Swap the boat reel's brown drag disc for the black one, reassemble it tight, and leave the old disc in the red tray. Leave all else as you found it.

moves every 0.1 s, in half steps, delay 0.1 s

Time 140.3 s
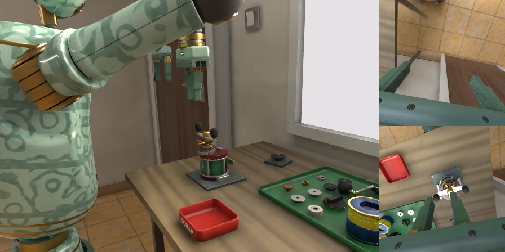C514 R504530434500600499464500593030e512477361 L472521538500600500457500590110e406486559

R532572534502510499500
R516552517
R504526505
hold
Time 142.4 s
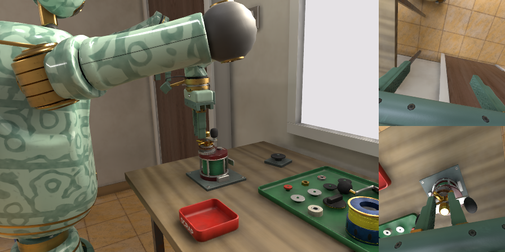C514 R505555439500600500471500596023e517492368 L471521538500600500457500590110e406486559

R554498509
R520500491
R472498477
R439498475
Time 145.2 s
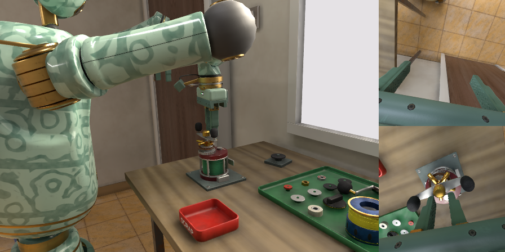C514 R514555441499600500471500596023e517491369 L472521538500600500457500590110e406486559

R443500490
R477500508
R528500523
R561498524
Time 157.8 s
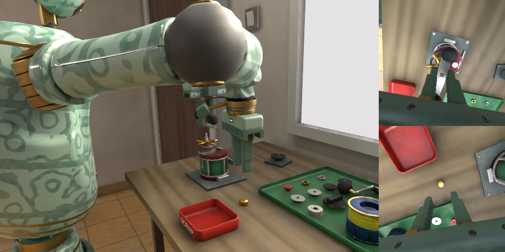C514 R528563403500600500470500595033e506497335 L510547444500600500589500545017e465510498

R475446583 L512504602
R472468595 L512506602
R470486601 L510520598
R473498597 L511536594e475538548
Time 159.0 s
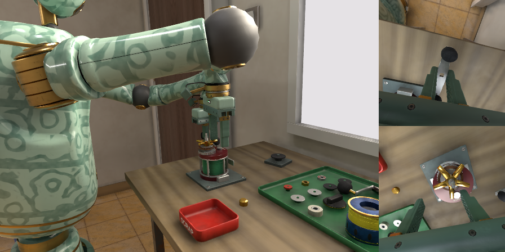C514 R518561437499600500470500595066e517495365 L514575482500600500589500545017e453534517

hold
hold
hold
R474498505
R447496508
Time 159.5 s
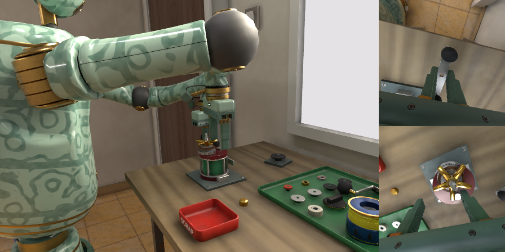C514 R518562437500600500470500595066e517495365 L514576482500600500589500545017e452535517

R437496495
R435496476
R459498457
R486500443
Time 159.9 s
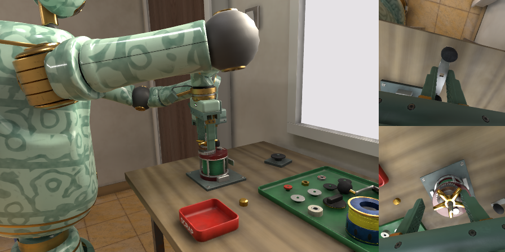C514 R508561436500600500471500596066e517495364 L514576482500600499589500545017e453535517

R515500445
R535498454
R549498476
R555498500
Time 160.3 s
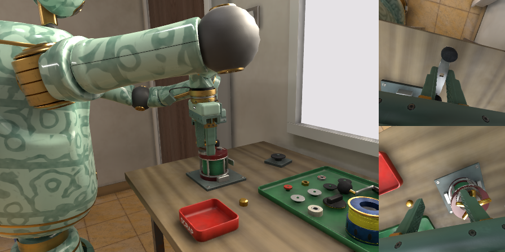C514 R509561425499600500470500595066e514495354 L514576482500600500589500545017e452535517

R549498527
R535498546
R509498555
R485498555
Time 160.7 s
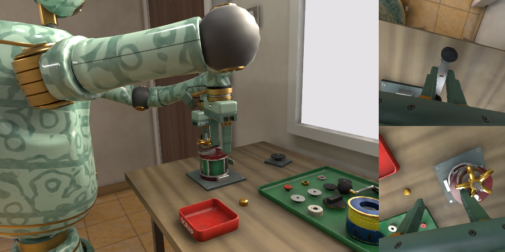C514 R519561429499600500470500595066e515495358 L514576482500600500589500545017e452535517

R459498542
R445500524
R443500494
R449500472
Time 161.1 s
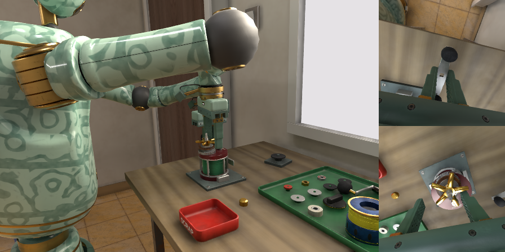C514 R513561438500600500470500596066e517495366 L514576482500600500589500545017e453535517

R468498453
R488498444
R516498447500500500500
R538500457
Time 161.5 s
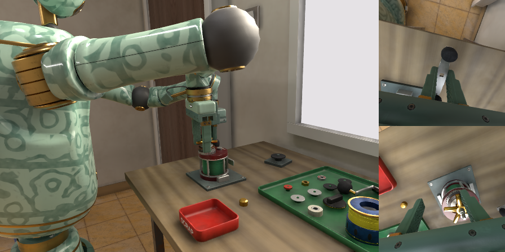C514 R506561430500600500470500595066e516495358 L514576482500600500589500545017e452535517

R552500479
R556498504
R546498530
R530498548
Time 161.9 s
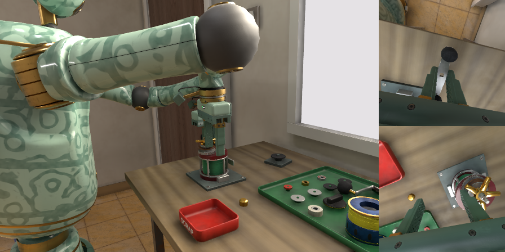C514 R515561425499600500470500595066e514495353 L514576482500600500589500545017e452535517

R504498555
R482498554
R458498538
R444498518
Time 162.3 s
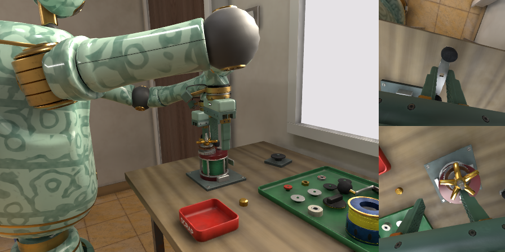C514 R518561435500600500470500595065e517495364 L514576482500600500589500545017e453535517

R444498492
R450500470
R470500452
R495500443
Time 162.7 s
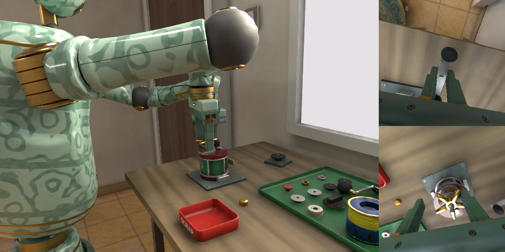C514 R507561435500600500470500596066e517495364 L514576482500600500589500545017e452535517

R521498447
R539498459
R552498484
R556498508
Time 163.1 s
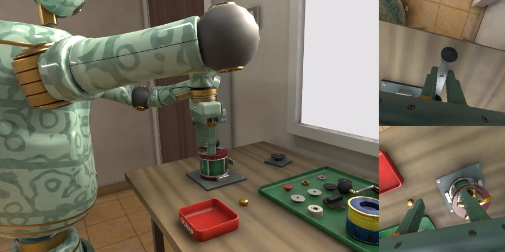C514 R510561425500600500470500595066e514495353 L514576482500600500589500545017e452535517

R545498533
R528500549
R501498556
R477498552
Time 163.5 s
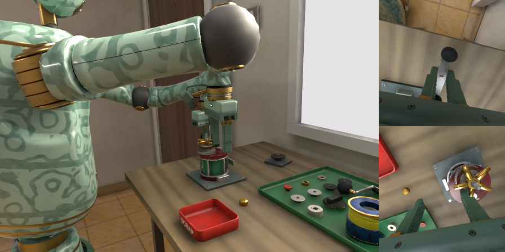C514 R519561430499600500470500595066e516495359 L514576482500600500589500545017e452535517

R457498536
R443498514
R444500487
R452500466
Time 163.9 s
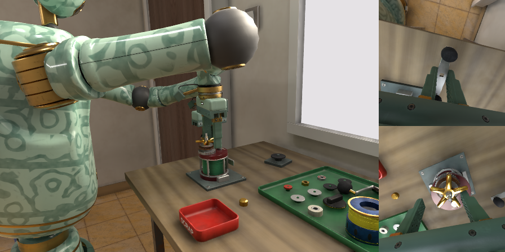C514 R512561438500600500470500596066e517495366 L514576482500600500589500545017e453535517

R473500448
R497498443
R523498448
R543498464
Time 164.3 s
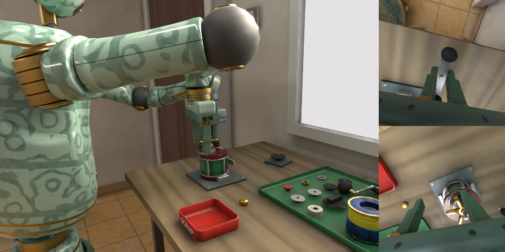C514 R506561429500600500470500595066e515495357 L514576482500600500589500545017e452535517

R554498489
R554498513
R542498536
R523500551
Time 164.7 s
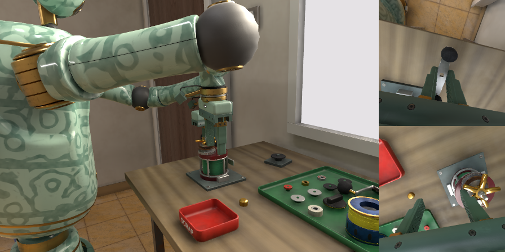C514 R516561426499600500470500595066e514495354 L514576482500600500589500545017e452535517

R498498555
R474498551
R454498533
R445500513
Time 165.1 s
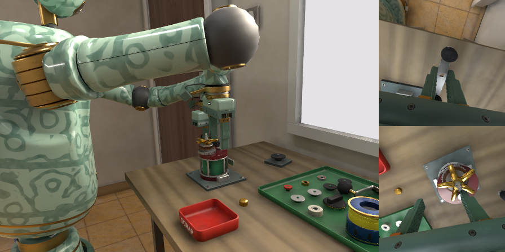C514 R517561436500600500470500596065e517494364 L514576482500600500589500545017e453535517

R461500502
hold
hold
hold
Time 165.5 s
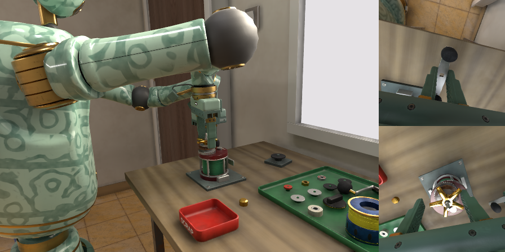C514 R509561438500600500470500595066e517495367 L514576482500600500589500545017e452535517

R501498502
R502498505500500500460
R501498506500500500460
R499498503500500500460
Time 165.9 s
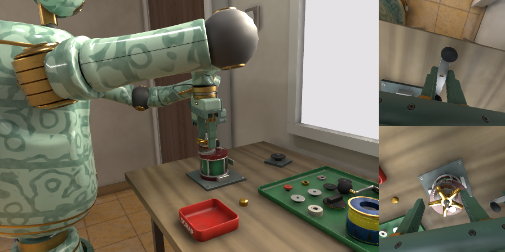C514 R510561438500600500470500595065e517495367 L514576482500600500589500545017e452535517

R499498498500500500490
R500498500500500500490
R500496500500500500490
hold
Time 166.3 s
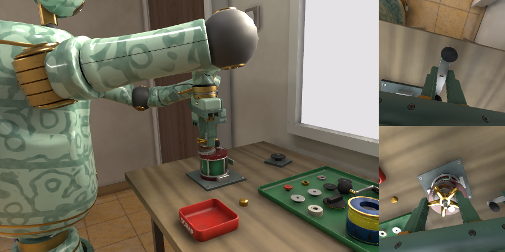C514 R510561439500600500470500595049e517495368 L514576482500600500589500545017e452535517

R499496498
hold
hold
hold
R500482500
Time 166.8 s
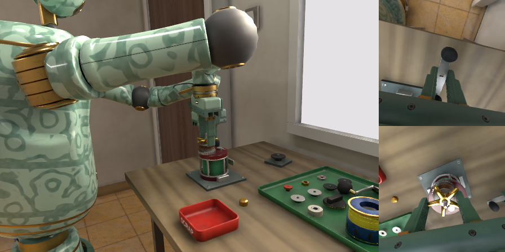C514 R510560439500600500470500595049e517494367 L514576482500600500589500545017e452535517

R500464500
R497456499
R497456499
R500458500
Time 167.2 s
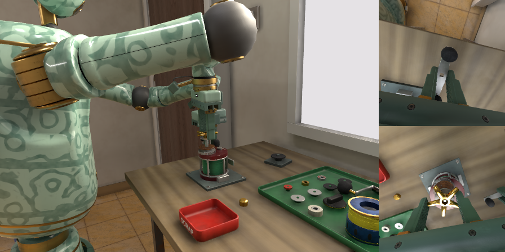C514 R510555439500600500470500595049e517491367 L514576482500600500589500545017e453535517

R497460497
R482474488
R461492476
R435502461
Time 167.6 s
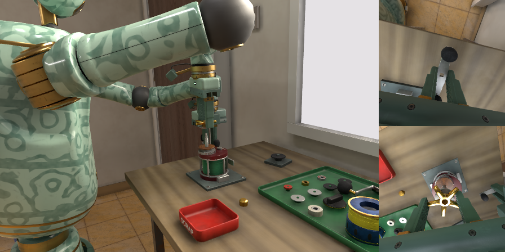C514 R509547438500600500470500595049e516487366 L514576482500600500589500545017e452535517

R414506448
R409520446
R420542452
R452576471
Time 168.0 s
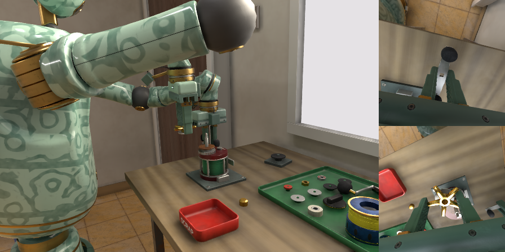C514 R493549428500600500470500595049e515488359 L514576482500600500589500545017e452535517

R480602489
R495614498
R498612501
R498594501
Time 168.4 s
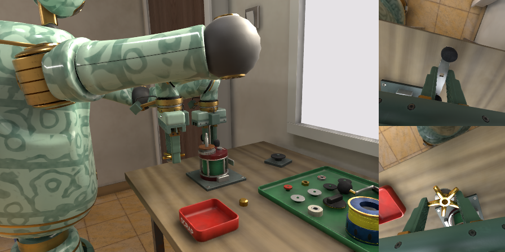C514 R487569425499600499470500595049e517500360 L514576482500600500589500545017e452535517

R500572500
R500550500
R499536498
R500520500
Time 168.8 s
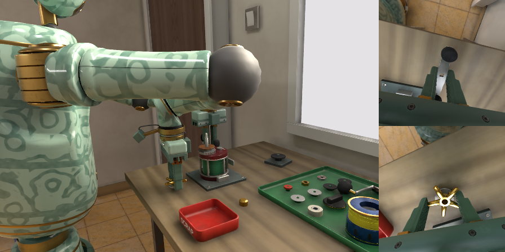C514 R486585425499600500470500595049e517509362 L514576482500600500589500545017e452535517

R500508500
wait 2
R500500500
L500498500
hold
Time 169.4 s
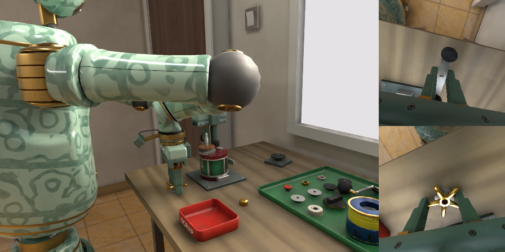C514 R486587424500600500470500595049e517511362 L514576482500600500589500545017e452535517

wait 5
R500500500500500500517
hold
hold
hold
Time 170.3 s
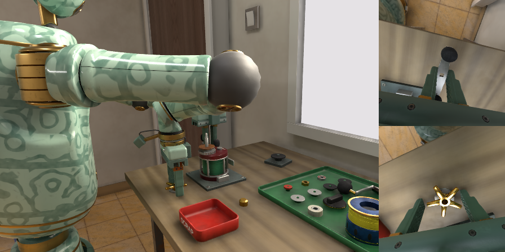C514 R486588425500600500470500595066e517511362 L514576482500600500589500545017e453535517

R497494499
R497482499
R500464500
R500434500
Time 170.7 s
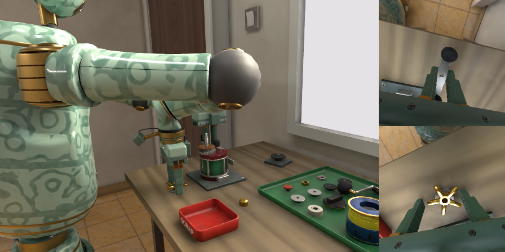C514 R486585424500600500470500595066e517510362 L514576482500600500589500545017e453535517

R498408501
R497394499
R500394500
R510400507
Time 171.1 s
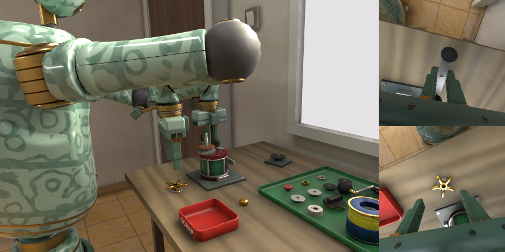C514 R486566425500600500470500595066e516500360 L514576482500600500589500545017e453535517

R524412516
R549442533
R572470549
R584488557
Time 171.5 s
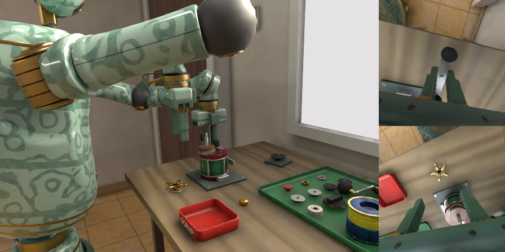C514 R494551430500600500470500595066e515490360 L514576482500600500589500545017e453535517

R581500554
R559518540
R534534522
R516548511
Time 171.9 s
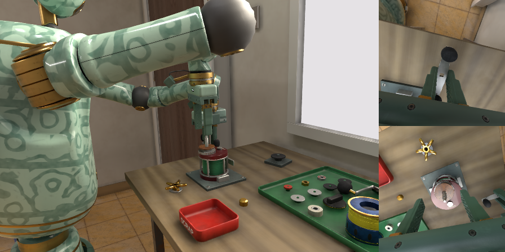C514 R508553439499600499470500595066e516489367 L514576482500600500589500545017e453535517

R505552502
R500546500
R498536501
R498520501
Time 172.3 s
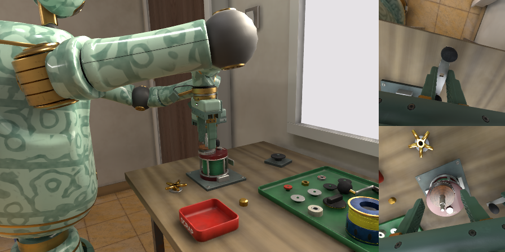C514 R510563440499600500470500595066e517495369 L514576482500600500589500545017e453535517

hold
R499500498
R499500498500500500460
R499500498500500500460
R498498501500500500460
